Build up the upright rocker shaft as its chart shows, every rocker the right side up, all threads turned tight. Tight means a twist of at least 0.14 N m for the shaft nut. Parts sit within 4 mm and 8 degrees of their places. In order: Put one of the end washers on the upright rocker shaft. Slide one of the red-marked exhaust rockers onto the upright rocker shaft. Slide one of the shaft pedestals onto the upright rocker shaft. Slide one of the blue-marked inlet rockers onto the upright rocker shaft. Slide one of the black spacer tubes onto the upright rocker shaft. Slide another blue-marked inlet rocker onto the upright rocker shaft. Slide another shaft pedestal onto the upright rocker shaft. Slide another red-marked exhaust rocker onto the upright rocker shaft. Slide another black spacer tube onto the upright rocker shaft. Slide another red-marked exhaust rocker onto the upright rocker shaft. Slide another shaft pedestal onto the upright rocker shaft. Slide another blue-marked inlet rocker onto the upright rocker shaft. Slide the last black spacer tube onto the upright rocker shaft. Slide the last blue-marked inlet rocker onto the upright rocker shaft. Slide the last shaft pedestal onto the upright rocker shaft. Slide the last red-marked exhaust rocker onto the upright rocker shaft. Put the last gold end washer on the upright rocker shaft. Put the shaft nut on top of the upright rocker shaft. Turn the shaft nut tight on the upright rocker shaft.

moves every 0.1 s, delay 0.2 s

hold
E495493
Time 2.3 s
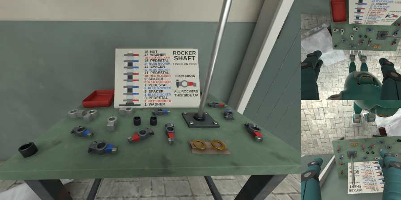C524 R547443279500600499400500500126t500425646i512574647m488574647e605409239 L460437319501600500600499500126t500575645i512426647m488426647e411408272 E500525

E484478
E476466
E478469
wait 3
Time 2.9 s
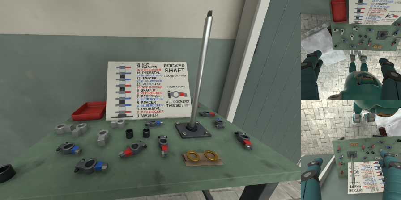C517 R542446284500600499400500492126t500425646i512574647m488574647e603412248 L453440316501600500600499509126t500575645i512426647m488426647e408411264 E495518

hold
hold
hold
R500505501501497500500t500501500i500499500m500499500 Lt500498500i500502500m500502500
R500511503503494501500t500510500i500490500m500490500 L500500500500500501500t500490500i500510500m500510500
R500516504504491501500t500512500i500488500m500488500 Lt500488500i500512500m500512500
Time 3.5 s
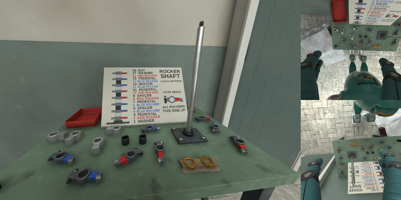C517 R541447284500600500401500489126t500425646i512573647m488573647e603413250 L451441315501600500600499510126t500575646i512427647m488427647e407411263 E494517

R499519505504489501500t500510499i500489499m500489499 Lt500489500i500511500m500511500
R499521506505488501500t500508499i500490499m500490499 Lt500492500i500511500m500511500
R499522506506488502500t500506500i500489500m500489500 Lt500494500i500511500m500511500
R499522506505487503500t500506500i500488500m500488500 Lt500495500i500511500m500511500
R500523506505487503500t500506500i500488500m500488500 Lt500494500i500511500m500511500
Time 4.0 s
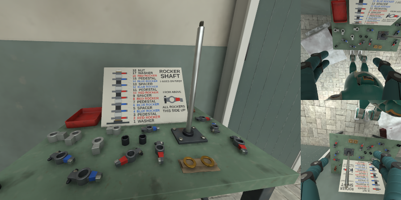C517 R541458287497600509405500469097t500441645i512555646m488555646e608417250 L451441315500600500600500510096t500559646i512445647m488445647e407411263 E494517

R500523506505487503500t500507500i500488500m500488500 Lt500493500i500511500m500511500
R500522506505487503500t500508500i500488500m500488500 Lt500492500i500511500m500511500
R500522507505487503500t500509500i500488500m500488500 Lt500491500i500512500m500512500
R500523507504487504500t500509500i500489500m500489500 Lt500491500i500512500m500512500
R500523506504487504500t500509500i500495500m500495500 Lt500491500i500506500m500506500
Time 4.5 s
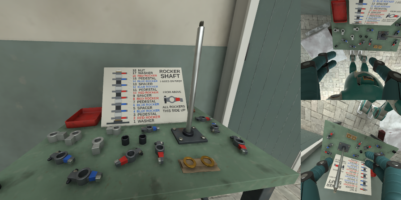C517 R541471291488598516416499446068t500452646i512537647m488537647e615424251 L451441315500600500600500510069t500548646i512462647m488462647e407411263 E494517

R500523506504487504500t500509500i500496500m500496500 Lt500491500i500506500m500506500
R500523507503488505500t500512500 Lt500489500
R500523507503487505500t500503500i500496500m500496500 Lt500499499i500502499m500502499
R500523507503487505500t500510498i500490498m500490498 Lt500493498i500507498m500507498
R500522507502487505500t500502500i500499500m500499500 Lt500496500i500501500m500501500
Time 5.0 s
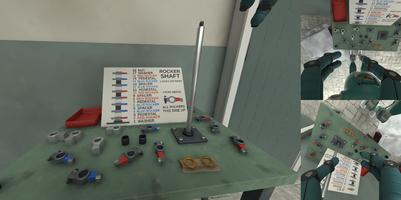C517 R540484295475595517432496427046t500466646i512529647m488529647e622433252 L451441315500600500600500510047t500535646i512471647m488471647e407411263 E494517

R500523507502487505500t500510498i500496499m500496499 Lt500495500
R500523507502487505500t500500501i500505501m500505501 Li500501500m500501500
R500523506502487505500 Lt500491498i500506499m500506499
R500523507501487505500 Lt500499500i500499500m500499500
R500523507501487506500
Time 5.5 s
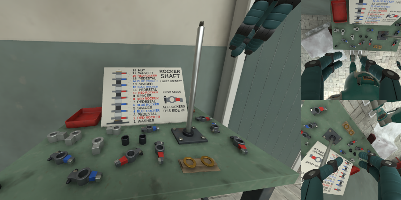C517 R540496298462592513453493412039t500471645i512528646m488528646e626440252 L451441315500600500600500510036t500528645i512475646m488475646e407411263 E494517

R500523508500487506500t500499500 Lt500503501
R500523508500487505500
R500523507500487505500e497503509
R500524507499487506500
R500526508499487506500
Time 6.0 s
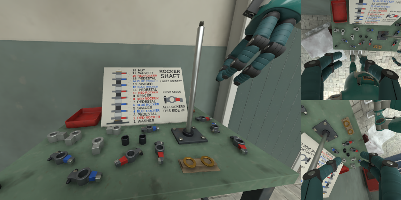C517 R539509302450587502477489403043t500470646i512529647m488529647e626442255 L451441315500600500600500510040t500529645i512472646m488472646e407411263 E494517

R500533507499487505500
R500541506498487504500
R500548505499491503500
R500551504500494502500
R500549502500497501500
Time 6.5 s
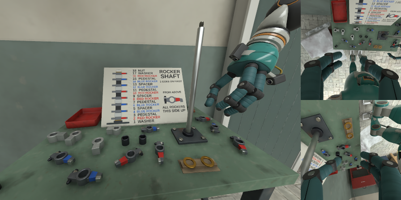C517 R539529305444582487500485401043t500469646i512529647m488529647e618444267 L451441315500600500600500510040t500529645i512472646m488472646e407411263 E494517

R500543500
R500533500
R500524500e497515508
R500512500e500509503
Re499501501
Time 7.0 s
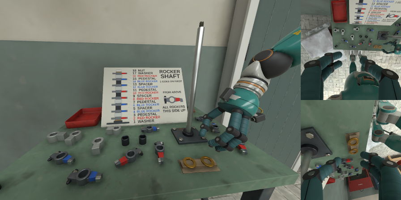C517 R539550306443581486503485401043t500469646i512529647m488529647e613452276 L451441315500600500600500510040t500529645i512472646m488472646e407411263 E494517

hold
R500501500
hold
R500501499
R498508495
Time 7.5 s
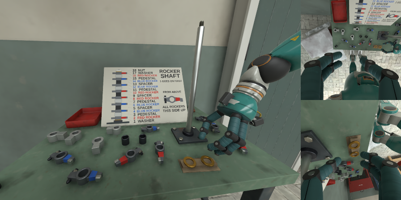C517 R539551306443581486503485401043t500469646i512529647m488529647e612452277 L451440315500600500600500510040t500529645i512472646m488472646e407411263 E494517

R495515490
R495518490
R496517492
R498515496
R499513498
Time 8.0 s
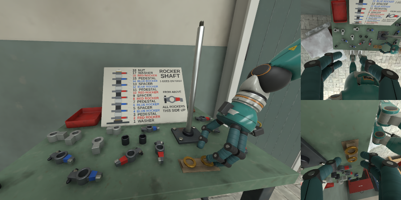C517 R537558302443581486503485401043t500469646i512529647m488529647e610456279 L451440315500600500600500510040t500529645i512472646m488472646e407411263 E494517

R500508499
hold
hold
R501500500t500505500i500495500m500495500
hold
R500499500t500505500i500495500m500495500
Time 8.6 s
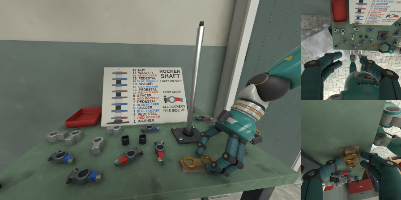C516 R537562301443581486503485401042t500470645i512529647m488529647e610458280 L451441315500600500600500510040t500529645i512472646m488472646e407411264 E494517

Rt500505500i500495500m500495500
Rt500502500i500498500m500498500
R500499500t500505499i500496499m500496499
R500491500t500507498i500494498m500495498
R500481500t500506498
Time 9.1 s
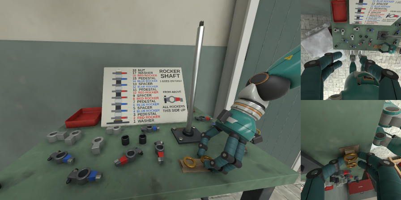C517 R537561301443581486503485401029t500477645i512523647m488523647e610457280 L451440315500600500600500510040t500529645i512472646m488472646e407411264 E494517

R500469501500501500500m500497499
R500460503500504500500i500493499m500498500
R500452505500507500500e515477477
R500448506500509500500
R499447507500511501500t500505499i500493498
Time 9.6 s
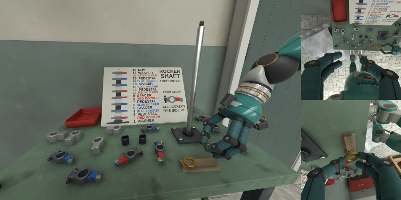C517 R537546302443581489499485401024t500479645i512523647m488517645e615447272 L451441315500600500600500510040t500529645i512472646m488472646e407411263 E494517

R499447507499511501500
R499446507499511500500
R499446507500511500500
R499446508500511500500t500504499
R500447508499511500500i500494498
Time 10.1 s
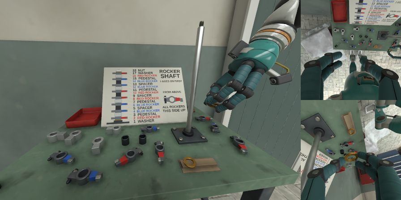C517 R537516306441581501478485403023t500479645i512523647m488517645e623440258 L451441315500600500600500510040t500529645i512472646m488472646e407411263 E494517

R500447508500511501500e506501490
R499446507500511501500t500503499e503499493
R499447508500511500500e498493496
R499447510500510500500
R499451519499510500500
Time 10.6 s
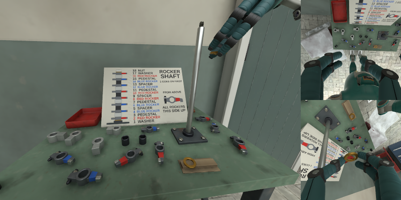C517 R537487311443581513459485410024t500479645i512523647m488517645e625439252 L451441315500600500600500510040t500529645i512472646m488472646e407411263 E494517

R498458528500510500500t500505498i500493498
R498472535500509500500
R498484539500506501500t500505499
R499494534500504500500m500499500
R499499525i500492498
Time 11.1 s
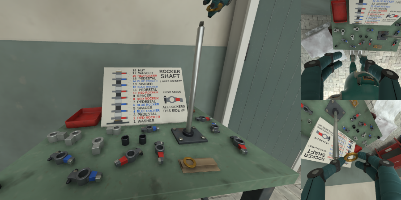C516 R536465325446581522443485419023t500479645i512522647m488517645e615427257 L451441315500600500600500510040t500529645i512472646m488472646e407411263 E494517

R499501513501501500500
R500500504i500494499
Rt500504499m500501501
Rt500503499i500495499
R500501500t500501500m500502501
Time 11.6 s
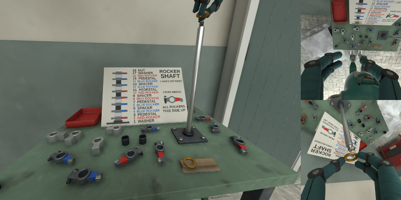C517 R536464334447581524441485421023t500479645i512523647m488516645e610425260 L451441315500600500600500510040t500529645i512472646m488472646e407411263 E494517

R500504499499500499500i500496499
R500507499497500498500t500501500m500502500
R499509499497500497500m500502500
R499510499497500497500t500501499i500497499
R500511499
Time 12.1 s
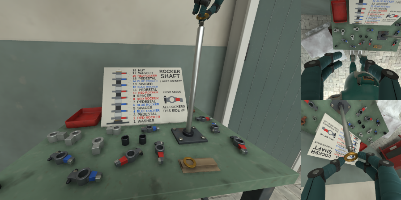C517 R536466334448583522441484421025t500478646i512523647m488518646e609425261 L451441315500600500600500510040t500529645i512472646m488472646e407411263 E494517

R500512500
R500508500t500504499i500495499m500498500
Rt500507498i500493498m500497499
Rm500497499
hold
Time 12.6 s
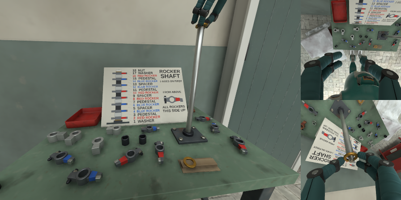C517 R535471334450584520441484421025t500478645i512522647m488519646e609425261 L451441315500600500600500510040t500529645i512472646m488472646e407411263 E494517

Rt500504499i500494498
R500500501
R500501501
R500502500m500501500
R500503500
hold
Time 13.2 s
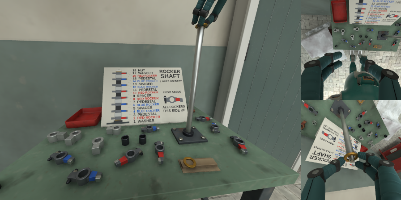C517 R535472334450584520441484421024t500479645i512522647m488517645e609425262 L451441315500600500600500510040t500529645i512472646m488472646e407411263 E494517

R500501500
Rm500499500
Rt500505499i500493498
L501502500
R500503500 L504512499498501500500
R500508500t500504499i500494499 L507523499496503500500
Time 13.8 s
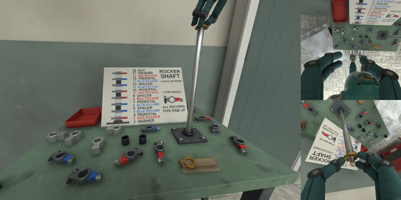C517 R535472334450584520441484421023t500479645i512522647m488517645e609425262 L451441315500600500600500510040t500529645i512472646m488472646e407411263 E494517

R500515500t500503499i500495499m500501501e504506502 L510535499494504500500
R500521500m500502501e505508503 L512543499493505500500
R501529501t500502500i500495499 L514548498492505500500
R500537500t500501500i500496499 L516550498491505500500e504515517
R500546500m500502500 L516552498491506500500e507516518
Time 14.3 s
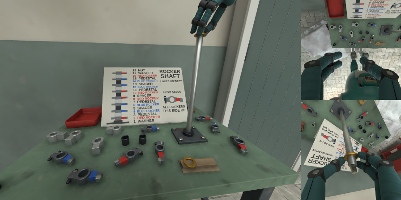C517 R535480334450584520440484421024t500479645i512523647m488518646e611428263 L456458314499600490600501503040t500529645i512472646m488472646e407418270 E494517

R500551501i500497499 L516552498492506501500e509518519
R500554501t500501499 L516552498492506501500e512520521
R500553500 L516551498492506501500
R500554500t500502499i500495499 L515552498492505502500
R500554500t500505499i500494499m500498500 L516551498492505503500
